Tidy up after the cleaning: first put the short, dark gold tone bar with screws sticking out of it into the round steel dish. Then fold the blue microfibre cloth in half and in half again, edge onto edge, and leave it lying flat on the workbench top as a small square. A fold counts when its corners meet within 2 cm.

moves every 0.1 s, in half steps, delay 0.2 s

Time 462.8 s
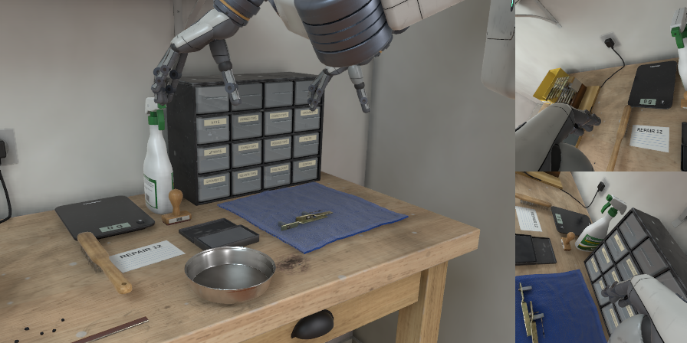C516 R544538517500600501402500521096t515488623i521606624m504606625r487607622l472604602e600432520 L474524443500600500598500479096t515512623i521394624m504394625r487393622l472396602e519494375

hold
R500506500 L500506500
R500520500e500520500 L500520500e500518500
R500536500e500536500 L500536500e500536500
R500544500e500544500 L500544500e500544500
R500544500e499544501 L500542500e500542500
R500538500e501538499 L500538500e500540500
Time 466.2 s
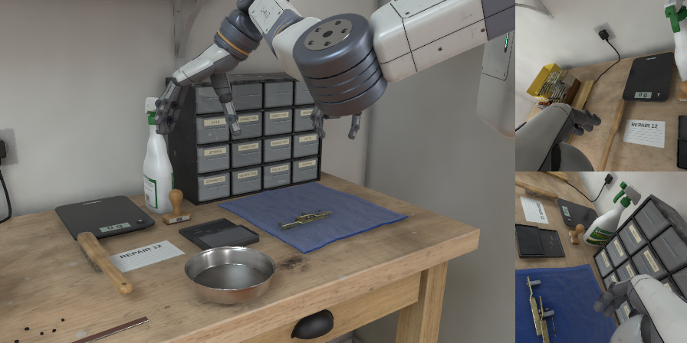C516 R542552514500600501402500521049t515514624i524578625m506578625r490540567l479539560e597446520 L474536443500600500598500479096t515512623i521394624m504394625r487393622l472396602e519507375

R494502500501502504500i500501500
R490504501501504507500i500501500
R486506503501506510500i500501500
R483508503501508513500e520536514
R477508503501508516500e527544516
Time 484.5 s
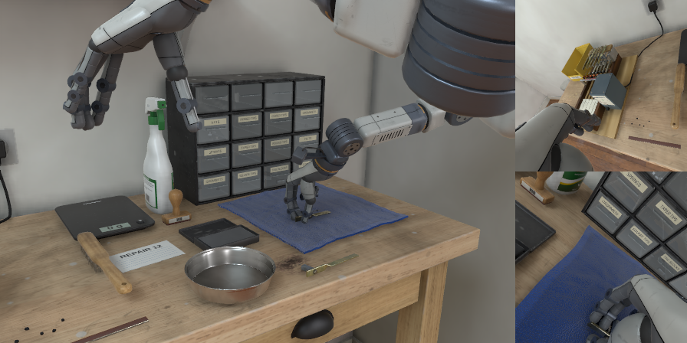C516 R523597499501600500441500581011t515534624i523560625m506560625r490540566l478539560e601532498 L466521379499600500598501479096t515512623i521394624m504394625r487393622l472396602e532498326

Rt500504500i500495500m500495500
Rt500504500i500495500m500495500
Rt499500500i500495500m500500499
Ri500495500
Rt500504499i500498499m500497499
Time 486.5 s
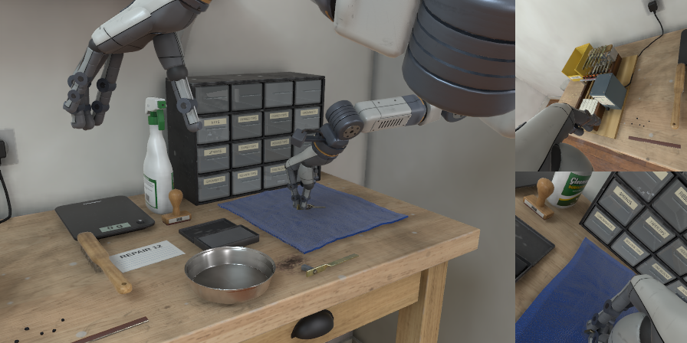C516 R521587495501600500440500580000t513538625i523548625m507552626r490540557l479540552e600531501 L466521379499600500598501479096t515512623i521394624m504394625r487393622l472396602e532498326

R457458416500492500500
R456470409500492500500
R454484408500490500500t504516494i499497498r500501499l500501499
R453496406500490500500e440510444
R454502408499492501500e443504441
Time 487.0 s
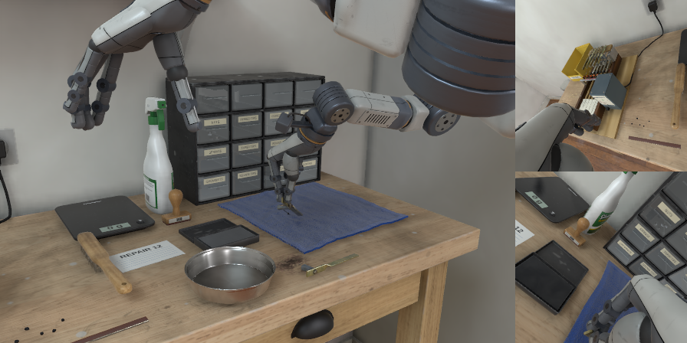C516 R510577473500600500435500576000t513538625i523548625m507551625r490542556l478541551e587536490 L466521379499600500598501479096t515512623i521394624m504394625r487393622l472396602e532498326

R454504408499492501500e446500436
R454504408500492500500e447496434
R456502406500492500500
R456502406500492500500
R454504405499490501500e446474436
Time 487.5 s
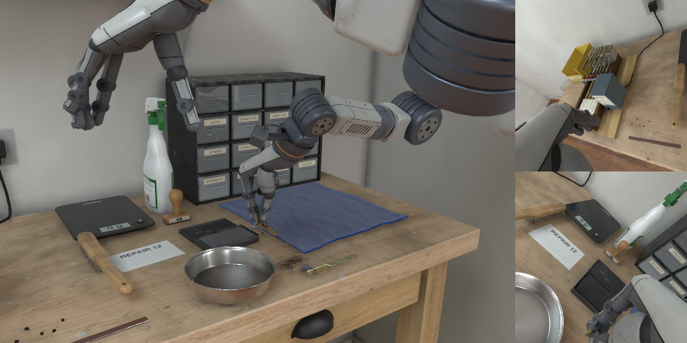C516 R497577448500600500429500570000t513538625i523548625m507551625r490543556l478542550e571537473 L466521379499600500598501479096t515512623i521394624m504394625r487393622l472396602e532498326

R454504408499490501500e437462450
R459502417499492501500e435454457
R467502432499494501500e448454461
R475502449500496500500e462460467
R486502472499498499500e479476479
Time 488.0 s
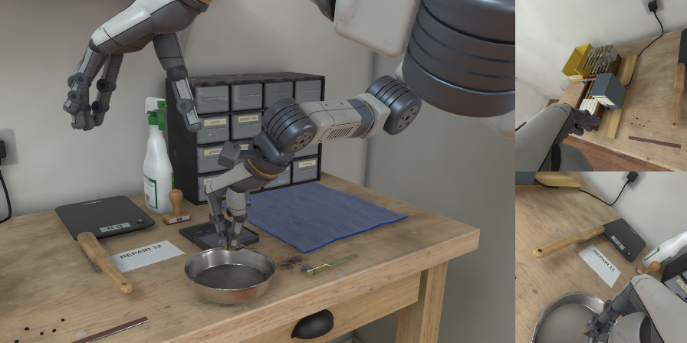C516 R485578424500600500423500564000t513538625i523548625m507550625r490543556l478542550e556529456 L466521379499600500598501479096t515512623i521394624m504394625r487393622l472396602e532498326

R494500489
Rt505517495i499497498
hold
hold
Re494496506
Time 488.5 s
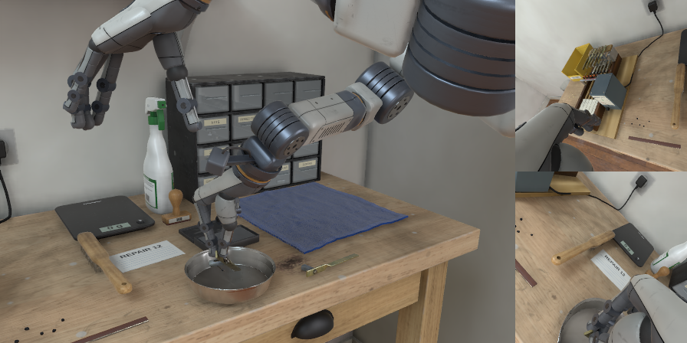C516 R483579418500600500423501563000t513538625i523548625m507551625r490543556l478542550e550523451 L466521379499600500598501479096t515512623i521394624m504394625r487393622l472396602e532498326

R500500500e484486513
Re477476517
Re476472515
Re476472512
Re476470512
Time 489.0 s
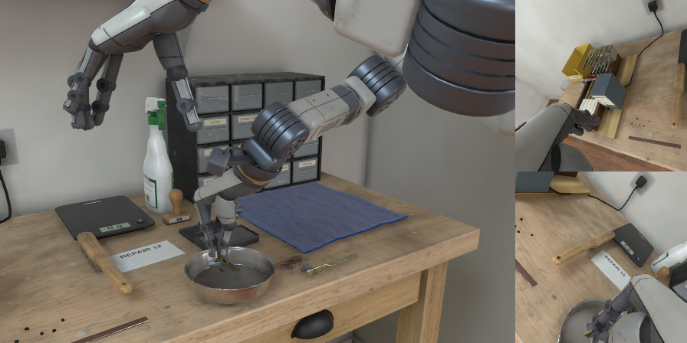C516 R483579418500600500423500563000t513539625i523548625m507551625r490543556l478542550e547520453 L466521379499600500598501479096t515512623i521394624m504394625r487393622l472396602e532498326

Re476468510
R500510500
R499526499e499496487
R499538499
R496542499
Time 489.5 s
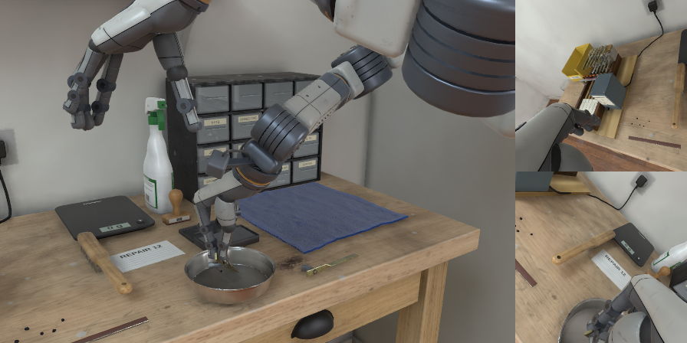C516 R483580418500600500423500563000t513538625i523548625m507551625r490543556l478542550e542513456 L466521379499600500598501479096t515512623i521394624m504394625r487393622l472396602e532498326

R499542499
R500534500t505518494i499496498m499496499
R500528500e504502482
R499526499t501507498i500501500m499498500r500500501l501500501e503498480
R500518500m500499499r500499504l501499503e503498486
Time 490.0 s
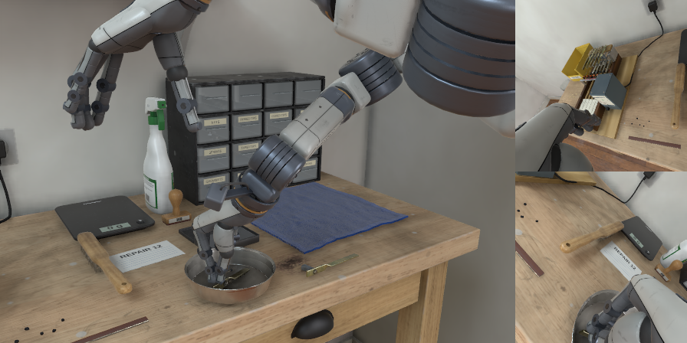C516 R482591418501600500423501563000t515541625i523547625m506550625r490543556l478542550e544515449 L466521379499600500598501479096t515512623i521394624m504394625r487393622l472396602e532498326

Rt501508498m500500501r500499505l501498504
Rt501511497i500499500m500500501
R499508501500500500500t502512496i500499499m500499500r500500501
Rt501510497m500500501
hold
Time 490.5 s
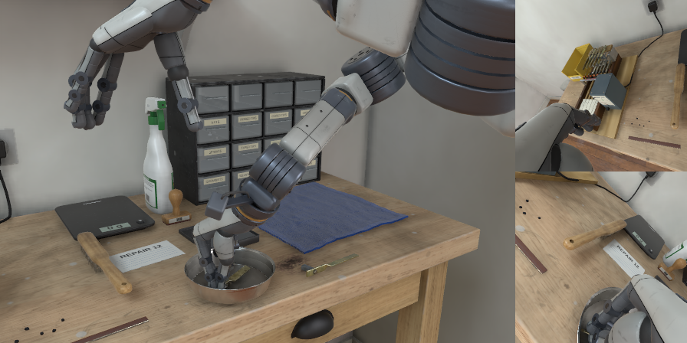C516 R482593418500600500422500563000t514540625i523548625m506547623r490542560l479540554e544515446 L466521379499600500598501479096t515512623i521394624m504394625r487393622l472396602e532498326

Rt501507498i499500500m500502501r500500501l500500501
Rt501499499i501506501m501508502r500500502l500500502
Rt501492499i501512501m501514502r499500503l501498503
Rt500489499i501513501m501515502r499500503l501498503
Rt500491500i500509500m500516503l500499502
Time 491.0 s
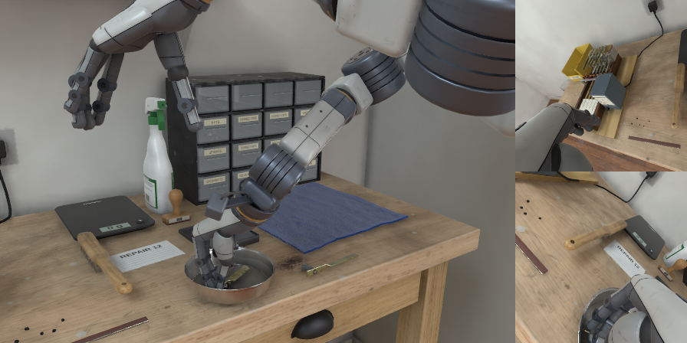C516 R482593418500600500422500563000t515541624i524552625m506549622r490541562l479540556e545515446 L466521379499600500598501479096t515512623i521394624m504394625r487393622l472396602e532498326

Rm500516505r500500502
Rm500515505l500501501
Rm501514506r500499501
Rm501514506r500499501
Rm501514506
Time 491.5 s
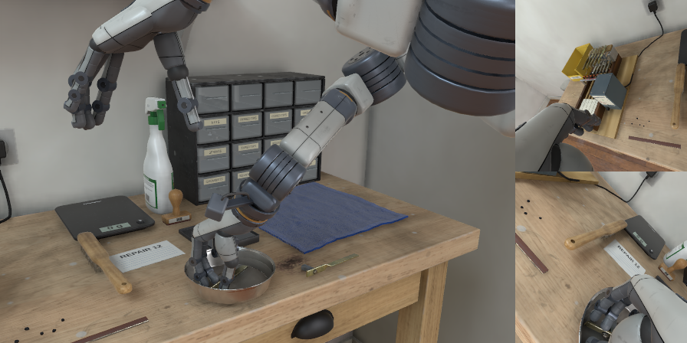C516 R482593417500600500422500563015t515531624i524563626m506559622r490541565l478538559e545515446 L466521379499600500598501479096t515512623i521394624m504394625r487393622l472396602e532498326

Rm501515506
Rm501515507
hold
Rm502515507
Rm502515506
Rm502516506
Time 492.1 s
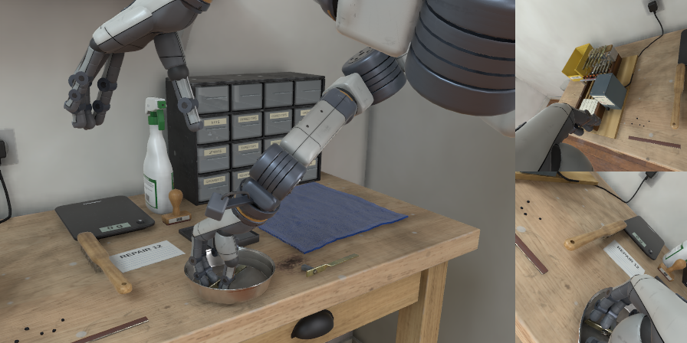C516 R482592417500600500422500563017t515530624i524563626m506562624r490540566l479539559e545515446 L466521379499600500598501479096t515512623i521394624m504394625r487393622l472396602e532498326

R500508506
R500492506m501516506
R500474506m501516506e495504530
R499456504
R499446501m499492497
R500448500m499487495
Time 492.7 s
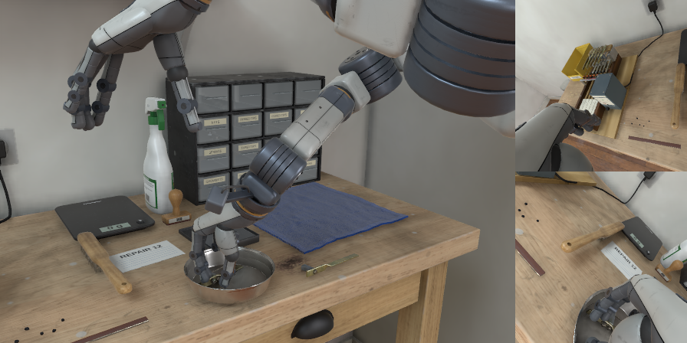C516 R482589418500600500423500563024t515530624i524563626m507576630r490540566l479539559e544515449 L466521379499600500598501479096t515512623i521394624m504394625r487393622l472396602e532498326

R500464500m499488496
R499480501m500494498
Rm500497499
hold
hold
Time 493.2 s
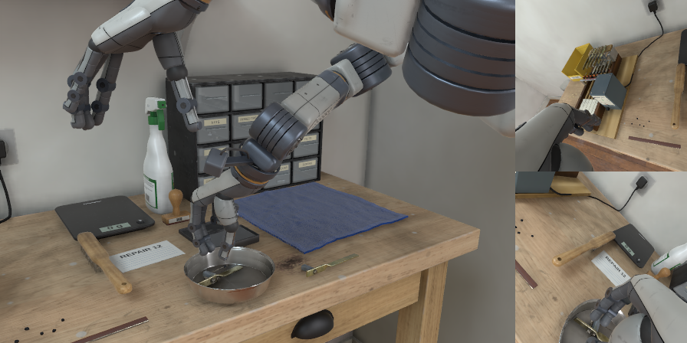C516 R482579418500600500423500563018t515530624i524563626m506565626r490540566l479539559e541512455 L466521379499600500598501479096t515512623i521394624m504394625r487393622l472396602e532498326

R504500518t500492500i500508500m500507500
R508500543t500484500i500516500m500516500
R512498569500502500500
R516498588500504500500e507500588
R519498599500504500500e514494595
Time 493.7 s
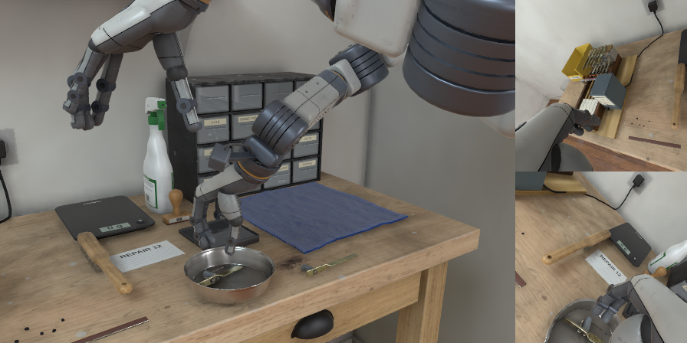C516 R483578424500600500423500563038t515520624i524574626m507574625r490540566l479539559e542513460 L466521379499600500598501479096t515512623i521394624m504394625r487393622l472396602e532498326

R519498605500504500500e523492595
R519498605500504500500e530490591
R520498606e534488587
R520496609501504499500e539484582
R519496605e542482574
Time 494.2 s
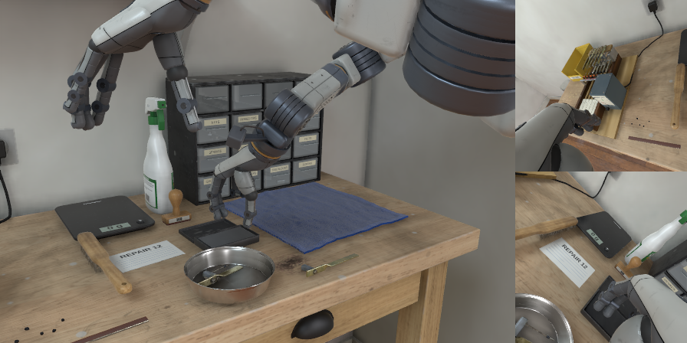C516 R488578449499600500425500566049t515515624i524579626m507579625r490540566l479539559e547512485 L466521379499600500598501479096t515512623i521394624m504394625r487393622l472396602e532498326

R519496605500504500500e546480567
R519498608500504500500e549476564
R516502608500504500500
R509506606
R493518602500502500500
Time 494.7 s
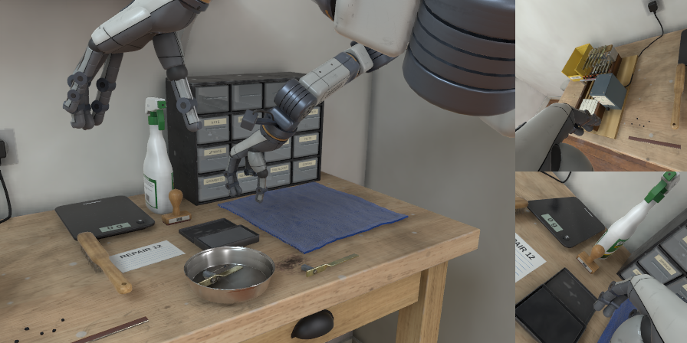C516 R494577482500600500427500569049t515515624i524579626m507579625r490540566l479539559e559506506 L466521379499600500598501479096t515512623i521394624m504394625r487393622l472396602e532498326

R479530599
R471534593
R472532580e490500493
R477526562
R483516542
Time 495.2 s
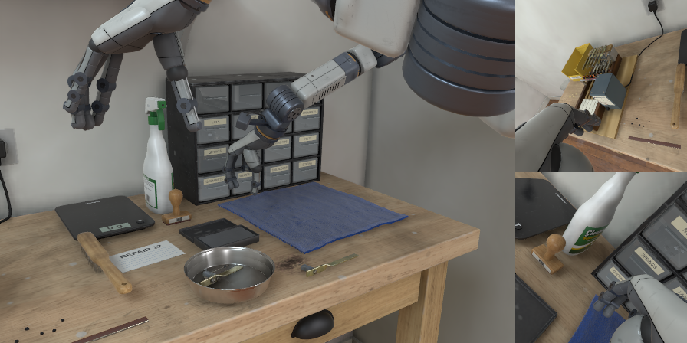C516 R490583509500600499428500570049t515515624i524579626m507579625r490540566l479539559e566504512 L466521379499600500598501479096t515512623i521394624m504394625r487393622l472396602e532498326

R493508521
hold
hold
hold
R499518504
R497536508500502500500
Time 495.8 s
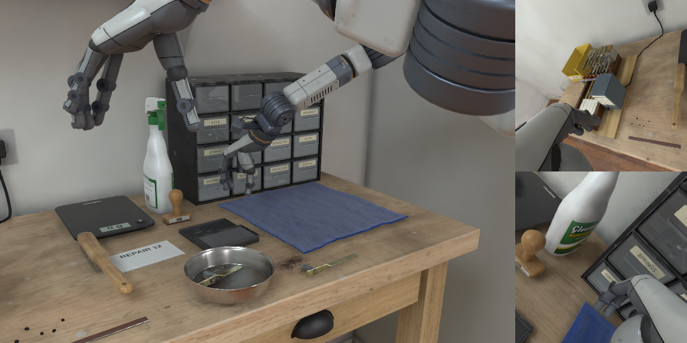C516 R487586516500600500428500570049t515515624i524579626m507579625r490540566l479539559e564505511 L466521379499600500598501479096t515512623i521394624m504394625r487393622l472396602e532498326

R497542508500504500500
R496540507
R497534506
R501528501
R500516500
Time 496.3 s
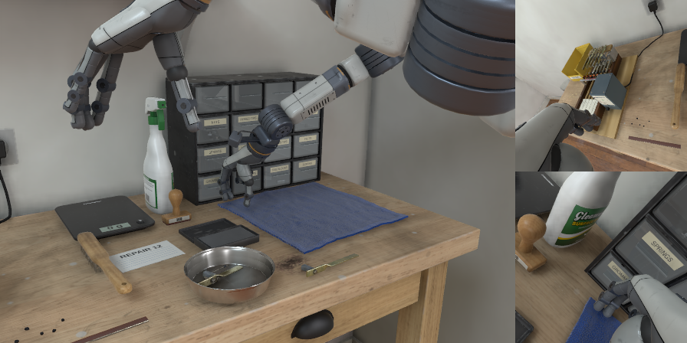C516 R486594518500600500429500571049t515515624i524579626m507579625r490540566l479539559e561509506 L466521379499600500598501479096t515512623i521394624m504394625r487393622l472396602e532498326

hold
hold
hold
R503504497t500506500i500495500m500496500
R504504496
R506506494i500495500m500496500
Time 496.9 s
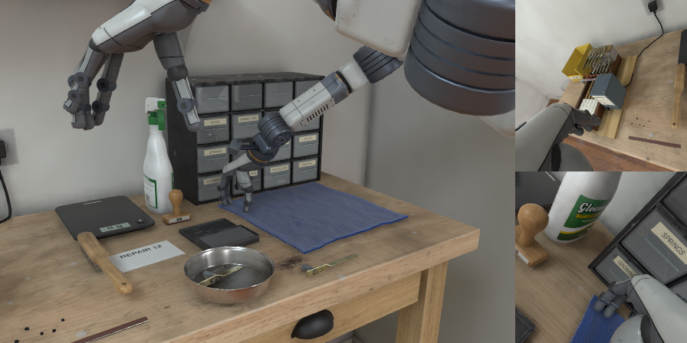C516 R486598518499600500430500571049t515514624i524579625m506579625r490540566l479539559e560511503 L466521379499600500598501479096t515512623i521394624m504394625r487393622l472396602e532498326

R509506494t500505500i500495500m500496500
R509504494i500495500m500496500
R509504494t500504500i500495500m500496500
R507506493t500503500i500494500m500496500
R507506493t500503500i500494500m500496501
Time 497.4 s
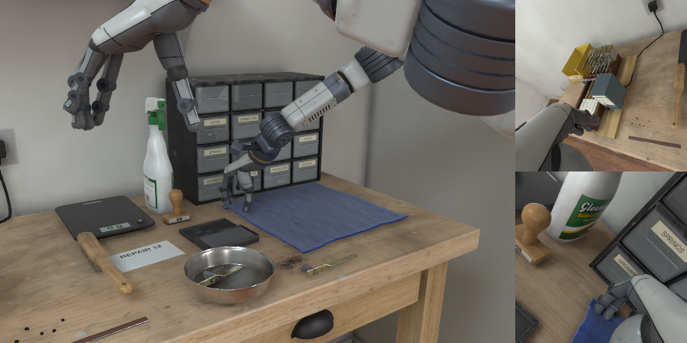C516 R487598517499600500429499571036t515521624i524572626m506573625r490540566l479539559e561511504 L466521379499600500598501479096t515512623i521394624m504394625r487393622l472396602e532498326

R509504494t500503501i500494500m500496501
R509506494t500503500i500494499m500496500
R507506496t500504500i500494500m500495500
R507506493t500505500i500494500m500495500
R507504493m500495500
